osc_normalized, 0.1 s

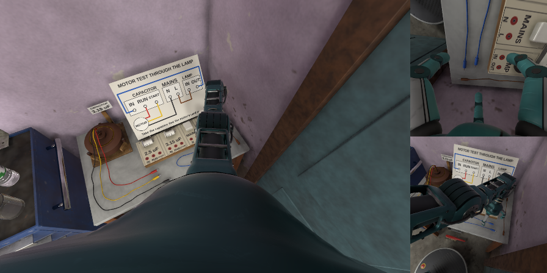R 546 -7 121, 3 -3 -100, 99 15 3, 118, tips 0 -68 153, 58 33 153, -58 33 153. Camera 96 5 888, 49 4 -87, 8 -100 0

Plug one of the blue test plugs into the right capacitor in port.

[0.015, -0.024, 0.000, -0.037, -0.001, 0.105, -0.39, 0.000, 0.016, 0.000, -0.018, -0.010, 0.000, 0.017, -0.010, 0.000]
